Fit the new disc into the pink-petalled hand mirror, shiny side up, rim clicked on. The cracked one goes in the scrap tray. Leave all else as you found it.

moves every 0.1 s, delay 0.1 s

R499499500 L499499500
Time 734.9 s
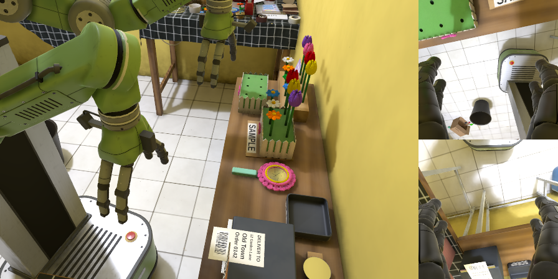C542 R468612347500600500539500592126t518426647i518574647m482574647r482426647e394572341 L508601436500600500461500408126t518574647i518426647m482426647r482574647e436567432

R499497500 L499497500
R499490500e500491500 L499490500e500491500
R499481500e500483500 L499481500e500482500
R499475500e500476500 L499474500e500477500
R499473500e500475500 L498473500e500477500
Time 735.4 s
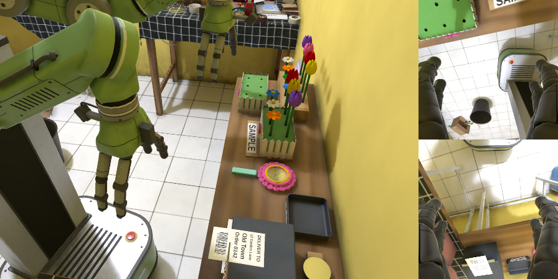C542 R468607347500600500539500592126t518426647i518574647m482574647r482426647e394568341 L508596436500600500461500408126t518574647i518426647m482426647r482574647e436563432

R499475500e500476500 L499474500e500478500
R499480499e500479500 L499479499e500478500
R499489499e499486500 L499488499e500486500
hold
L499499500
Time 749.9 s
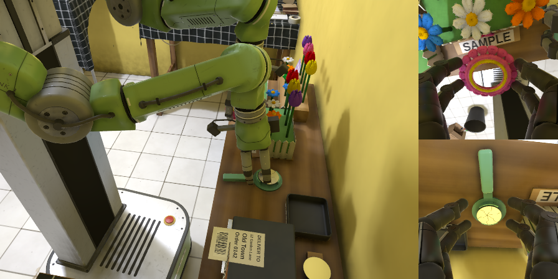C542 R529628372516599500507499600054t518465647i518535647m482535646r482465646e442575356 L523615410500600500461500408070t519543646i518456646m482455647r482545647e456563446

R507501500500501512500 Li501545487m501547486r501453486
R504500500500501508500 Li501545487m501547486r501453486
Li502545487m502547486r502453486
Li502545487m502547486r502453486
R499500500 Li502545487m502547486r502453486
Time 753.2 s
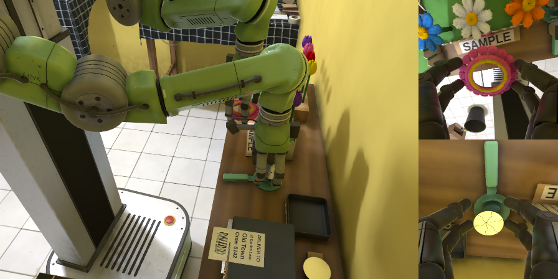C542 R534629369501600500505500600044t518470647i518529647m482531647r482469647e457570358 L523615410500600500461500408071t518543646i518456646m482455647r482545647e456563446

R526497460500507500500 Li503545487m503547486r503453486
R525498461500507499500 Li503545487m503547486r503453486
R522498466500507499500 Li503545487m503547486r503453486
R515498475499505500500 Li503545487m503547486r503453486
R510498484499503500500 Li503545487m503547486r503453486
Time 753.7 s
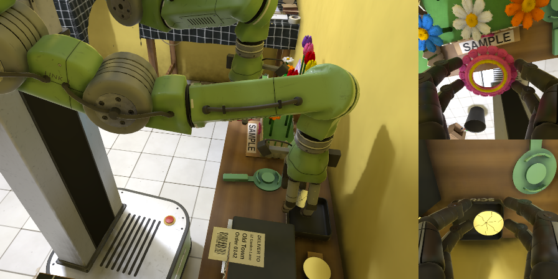C542 R546628349500600501518499598044t518470647i518529647m482531647r482469647e469565352 L523615410500600500461500408071t518543646i518456646m482455647r482545647e456563446

R504499492 Li503545487m503547486r503453486
R501499497 Li503545487m503547486r503453486
Li503545487m503547486r503453486
Li503545487m503547486r503453486
R499500501 Li503545487m503547486r503453486
R499506501500500499500 Li503545487m503547486r503453486
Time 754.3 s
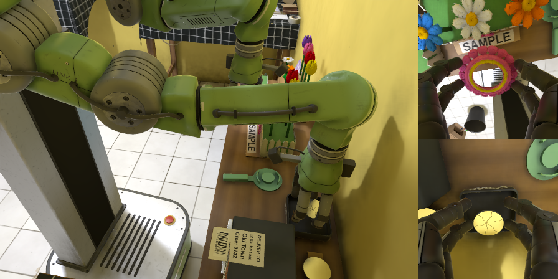C542 R549627345499600500521500598044t518470647i518529647m482531647r482469647e473564350 L523615410500600500461500408071t518543646i518456646m482455647r482545647e456563446

R500511501500499499500 Li503545487m503547486r503453486
R500514501500498499500 Li503545487m503547486r503453486
R500512501 Li503545487m503547486r503453486
R499507500t500499500i500501500 Li503545487m503547486r503453486
Rt500497500i500503500m500501500r500499500 Li503545487m503547486r503453486
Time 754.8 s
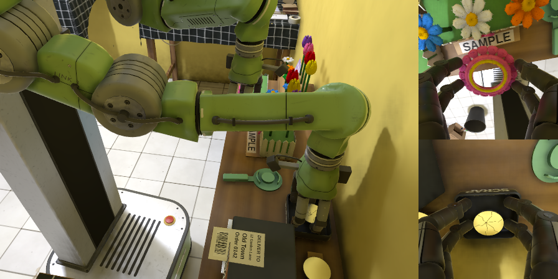C542 R550633345500600500519500598044t518470647i518529647m482531647r482469647e472566350 L523615410500600500461500408071t518543646i518456646m482455647r482545647e456563446

Ri500504500m500503500r500497500 Li503545487m503547486r503453486
Rt500497500i500504500 Li503545487m503547486r503453486
Li503545487m503547486r503453486
Li503545487m503547486r503453486
Li503545487m503547486r503453486
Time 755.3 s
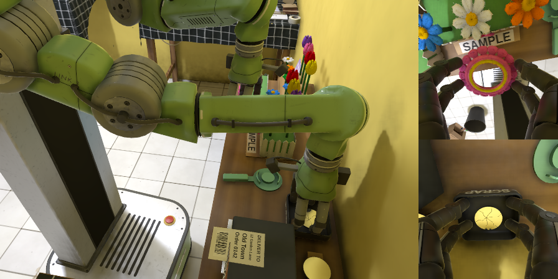C542 R550633345501600500519500598051t518466647i518533647m482534647r482467646e472566350 L523615410500600500461500408071t518543646i518456646m482455647r482545647e456563446

Li503545487m503547486r503453486
Ri500502500 Li503545487m503547486r503453486
Rr500498500 Li503545487m503547486r503453486
R499499500 Li503545487m503547486r503453486
R500493500 Li503545487m503547486r503453486
R501486499500499500500 Li503545487m503547486r503453486
R502483499 Li503545487m503547486r503453486
R502485498500499501500r500501500 Li503545487m503547486r503453486
R502491499i500499500 Li503545487m503547486r503453486
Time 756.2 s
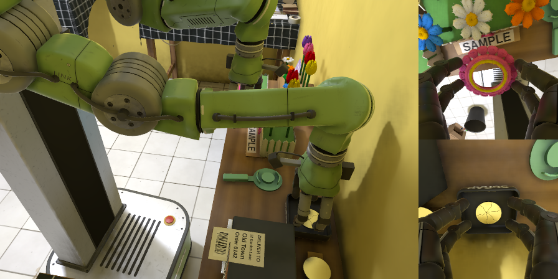C542 R550629345501600500518500598053t518466647i518534647m482534647r482465646e473565350 L523615410500600500461500408071t518543646i518456646m482455647r482545647e456563446

R501496499 Li503545487m503547486r503453486
Li503545487m503547486r503453486
Li503545487m503547486r503453486
Li503545487m503547486r503453486
Li503545487m503547486r503453486
Rt500498501i500502501m500502501r500498501 Li503545487m503547486r503453486
Rt500488503i500512503m500512503r500488503 Li503545487m503547486r503453486
Rt500475503i500526503m500526503r500474503 Li503545487m503547486r503453486
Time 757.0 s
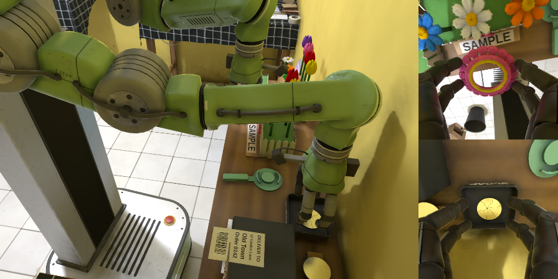C542 R551627344500600500517500598053t518465647i518534647m482534647r482466647e474563350 L523615410500600500461500408071t518543646i518456646m482455647r482545647e456563446

Rt500469500i500534499m500533499r500467499 Li503545487m503547486r503453486
Rt501475498i500528497m500528497r500472497 Li503545487m503547486r503453486
Rt501485497 Li503545487m503547486r503453486
Rt500492497 Li503545487m503547486r503453486
Ri500502499 Li503545487m503547486r503453486
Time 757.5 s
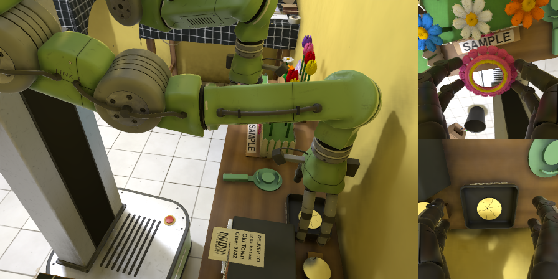C542 R551627344500600500517500598126t519429648i518572648m482572647r482428647e474563350 L523615410500600500461500408071t518543646i518456646m482455647r482545647e456563446

Rt500499500 Li503545487m503547486r503453486
Li503545487m503547486r503453486
R498499496t500510501i500495500m500494500r500505500 Li503545487m503547486r503453486
R497500490t500512500i500489500m500489500r500511500 Li503545487m503547486r503453486
R496501484t500510500i500489500m500489500r500511500 Li503545487m503547486r503453486
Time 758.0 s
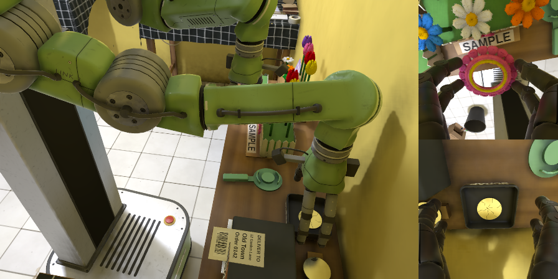C542 R551627344500600500517500598126t518428647i518573647m482572647r482428647e474563350 L523615410500600500461500408071t518543646i518456646m482455647r482545647e456563446

R496502481t500508499i500489499m500490499r500510499 Li503545487m503547486r503453486
R496502480i500489499m500490499r500510499 Li503545487m503547486r503453486
R495502480499500501500t500505500i500489500m500489500r500511500 Li503545487m503547486r503453486
R495502480t500505500i500488500m500488500r500512500 Li503545487m503547486r503453486
R495502480t500507500i500487496m500488497r500512497e501494492 Li503545487m503547486r503453486e502506499
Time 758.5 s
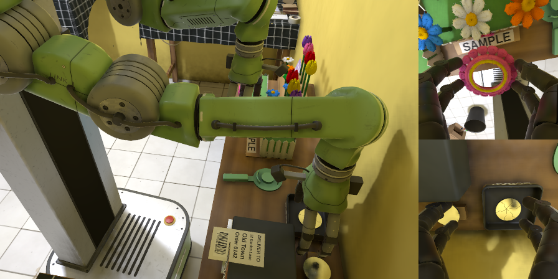C542 R549628334499600500517500598095t518443647i518554646m482554647r482446646e473564346 L523615410500600500461500408071t518543646i518456646m482455647r482545647e456563446

R495502481t500508499i500488492m500488493r500512493e501495492 Li503545487m503547486r503453486
R495502480500500501500t500508500i500487487m500488487r500513487e501498492 Li503545487m503547486r503453486e501502499
R496502480t500509497i500495493m500493491r500507491 Li503545487m503547486r503453486
R496501480t500509494i500496493m500496493r500504493 Li503545487m503547486r503453486
R495502482t500509490i500498495m500497495r500502495 Li503545487m503547486r503453486
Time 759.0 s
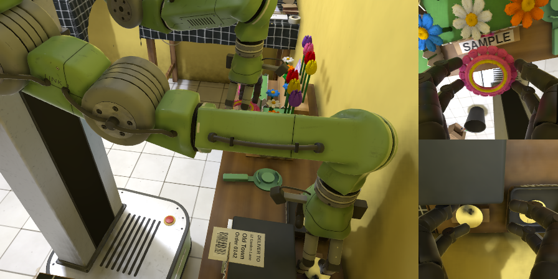C542 R547629324498600500517500598064t518455646i518534635m482535635r482466635e473563342 L523615410500600500461500408071t518543646i518456646m482455647r482545647e456564446

R496501483t500506492 Li503545487m503547486r503453486
R497501488t500504494r500501498 Li503545487m503547486r503453486
R498500494t500503495 Li503545487m503547486r503453486
Rt500504496i500499500r500501500 Li503545487m503547486r503453486
Rt500503501i500494498m500495498r500506498 Li503545487m503547486r503453486
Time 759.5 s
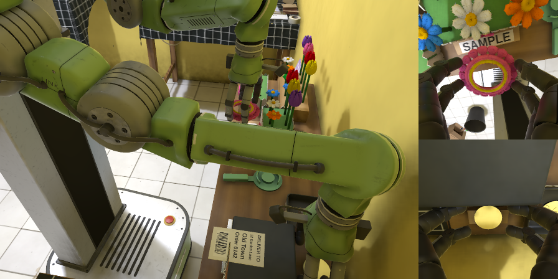C542 R546631317498600500517500598051t518465634i518532630m482532631r482468631e473563339 L523615410500600500461500408071t518543646i518456646m482455647r482545647e456564446

Rt500499501i500500501m500501500r500501500 Li503545487m503547486r503453486
R499502501500501500500t500500499i500499500m500499500r500501500 Li503545487m503547486r503453486
R498509501t500501497i500503501m500503501r500497501 Li503545487m503547486r503453486
R498514500501500501500 Li503545487m503547486r503453486
R498514500 Li503545487m503547486r503453486
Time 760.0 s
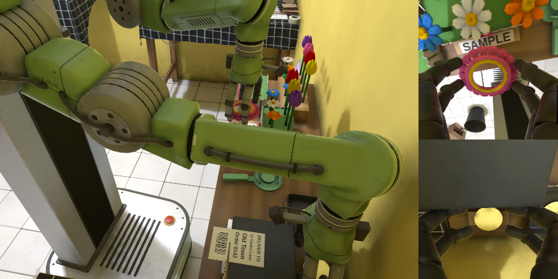C542 R545632317498600500518500598047t518468632i518530630m482531630r482470630e473563339 L523615410500600500461500408071t518543646i518456646m482455647r482545647e456564446

R499509500 Li503545487m503547486r503453486
R499504501 Li503545487m503547486r503453486
Li503545487m503547486r503453486
Li503545487m503547486r503453486
Rt500504500i500495500m500495500r500505500 Li503545487m503547486r503453486
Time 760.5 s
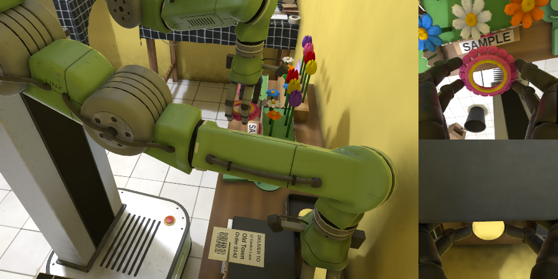C542 R545637317497600501518500598047t518468631i518532631m482532631r482468631e474564339 L523615410500600500461500408071t518543646i518456646m482455647r482545647e456564446

R499499500 Lt499469494i503545487m503547486r503453486
Ri500495500m500495500r500505500 Li503545487m503547486r503453486
Ri500499500m500499500r500501500 Li503545487m503547486r503453486
Rt500502499i500497499m500496499r500503499 Li503545487m503547485r503453485
Rr500504499 Li503545487m503547485r503453485
Rt500503499i500497499m500495499 Li503545487m503547485r503453485
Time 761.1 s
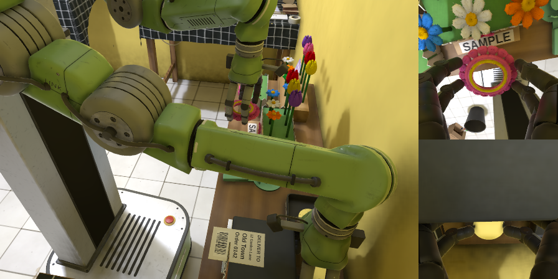C542 R545636317497600501518500598037t518473631i518526630m482529631r482472631e473564339 L523615410500600500461500408071t518543647i518457646m482455647r482545647e456564446

Rr500505498 Li503545487m503547486r503453486
Li503545487m503547486r503453486
Li503545487m503547486r503453486
Li503545487m503547485r503453485
R499500500 Li503545487m503547485r503453485
Li503545487m503547486r503453486
Li503545487m503547486r503454486
Li503545487m503547486r503453486
Li503545487m503547485r503453485
Li503545487m503547485r503453485
Li503545487m503547486r503453486
Li503545487m503547486r503454486
Li503545487m503547486r503454486
Li503545487m503547485r503453485
Li503545487m503547485r503453485
Li503545487m503547486r503453486
Li503545487m503547486r503454486
Li503545487m503547486r503454486
Li503545487m503547485r503453485
Li503545487m503547485r503453485
Li503545487m503547486r503454486
Li503545487m503547486r503454486
Li503545487m503547486r503454486
Li503545487m503547485r503453485
Li503545487m503547485r503453485
Li503545487m503547486r503454486
Li503545487m503547486r503454486
Li503545487m503547486r503454486
Li503545487m503547486r503453486
Li503545487m503547486r503453486
Li503545487m503547485r503454485
Li503545487m503547485r503454485
Li503545487m503547486r503454486
Li503545487m503547486r503454486
Li503545487m503547486r503454486
Li503545487m503547486r503454486
Li503545487m503547486r503454486
Li503545487m503547486r503454486
Li503545487m503547486r503454486
Li503545487m503547486r503454486
Li503545487m503547486r503454486
Li503545487m503547486r503454486
Li503545487m503547486r503454486
Li503545487m503547486r503454486
Li503545487m503547486r503454486
Li503545487m503547486r503454486
Li503545487m503547486r503454486
Li503545487m503547486r503454486
R499498500 Li503545487m503547486r503454486
R499495500 Li503545487m503547486r503454486
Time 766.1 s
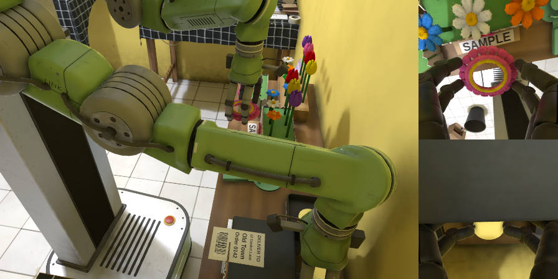C542 R545636317497600501518500598032t518476630i518524630m482529631r482472631e473564339 L523615410500600500461500408071t518543647i518457646m482455647r482545647e456564446

R500488501 Li503545487m503547486r503454486
R502479502m500495498 Li503545487m503547486r503454486
R504478511 Li503545487m503547486r503454486
R506486526 Li503545487m503547486r503454486
R507494540 Li503545487m503547486r503454486
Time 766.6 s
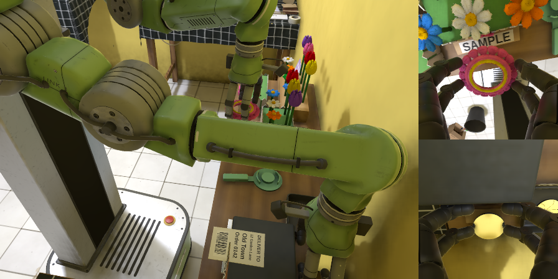C542 R546629320497600501518500598032t518476630i518524629m482529631r482472630e473562339 L523615410500600500461500408071t518543647i518457646m482455647r482545647e456564446

R508497548 Li503545487m503547486r503454486
R508499552 Li503545487m503547486r503454486
R507499553 Li503545487m503547486r503454486
R499500552500499501500 Li503545487m503547486r503454486
R488501550501497503500 Li503545487m503547486r503454486
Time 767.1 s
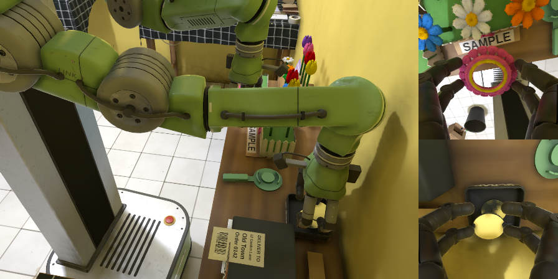C542 R551628345497600500518500598032t518476630i518524629m482528631r482472630e475562349 L523615410500600500461500408071t518543647i518457646m482455647r482545647e456564446

R477502545501495504500 Li503545487m503547486r503454486
R468501540501494506500 Li503545487m503547486r503454486
R463502535501493507500e482503512 Li503545487m503547486r503454486
R465503532501493507500e484502510 Li503545487m503547486r503454486
R473507524501495505500e488502507 Li503545487m503547486r503454486e501503500
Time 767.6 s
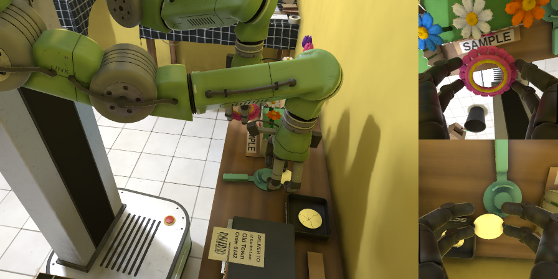C542 R537629367488599500508501600032t518476630i518524629m482528631r482472630e469565357 L523615410500600500462500408071t518543647i518457646m482455647r482545647e456564446

R485511513501498503500 Li503545487m503547486r503454486
R494510504 Li503545487m503547486r503454486
R498505501 Li503545487m503547486r503454486
Li503545487m503547486r503454486
Li503545487m503547486r503454486
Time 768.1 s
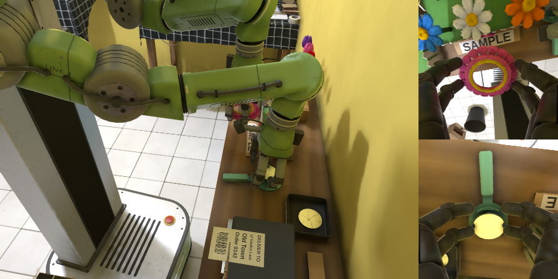C542 R531633372484599500505500600032t518476630i518524629m482528631r482472630e465566360 L523615410500600500461500408071t518543647i518457646m482455647r482545647e456564446

Li503545487m503547486r503454486
Li503545487m503547486r503454486
Li503545487m503547486r503454486
R500500499 Li503545487m503547486r503454486
Li503545487m503547486r503454486
Li503545487m503547486r503454486
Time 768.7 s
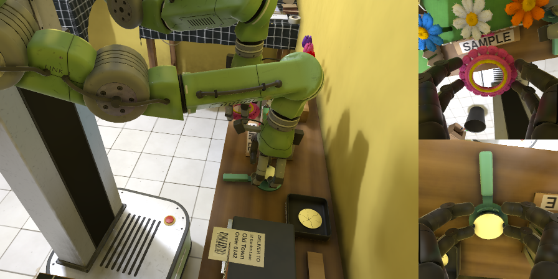C542 R531633372484599500505500600032t518476630i518524629m482529631r482472630e465566359 L523615410500600500461500408071t518543647i518457646m482455647r482545647e456564446

Li503545487m503547486r503454486
Li503545487m503547486r503454486
Li503545487m503547486r503454486
R498501500500499499500 Li503545487m503547486r503454486
R498503499500499498500 Li503545487m503547486r503454486
R498505499 Li503545487m503547486r503454486
R499505500 Li503545487m503547486r503454486
R501503500 Li503545487m503547486r503454486
